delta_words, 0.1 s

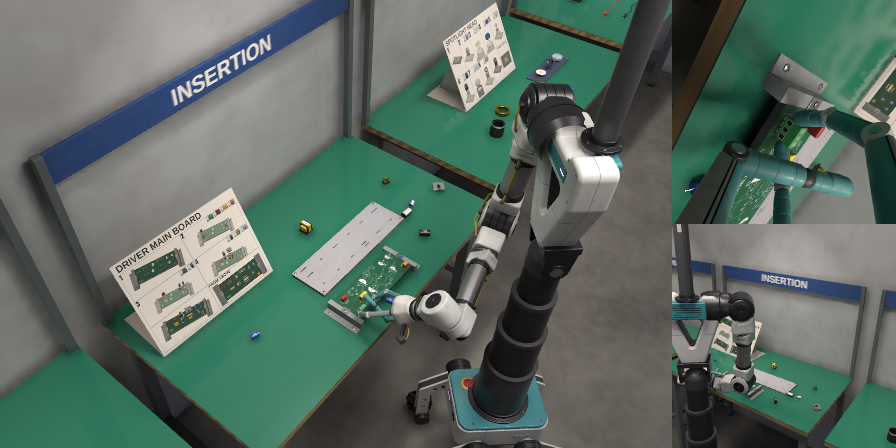R 84 1471 1091, -62 64 46, -51 -77 38, 46, tips 0 53 154, 17 8 202, -16 7 202. Base. Camera 1513, 0 71 70, 100 0 0

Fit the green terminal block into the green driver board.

R down 3 close 15t500500500i493498499m506499499
